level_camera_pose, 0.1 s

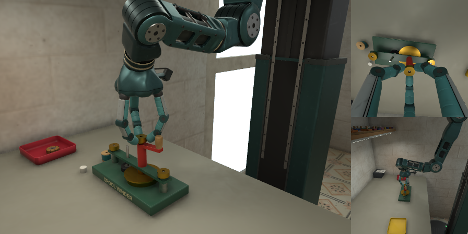R -75 210 523, 0 100 0, 38 0 -92, 23, tips 0 -20 152, 18 10 152, -17 10 153. Base. Camera 340, 0 31 95, 100 0 0
R481553381500600500538500408023t500500500i500500500m500500500 B500500500

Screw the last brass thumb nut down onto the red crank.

R481552381500600500578500437026t500497500i502501500m498501500
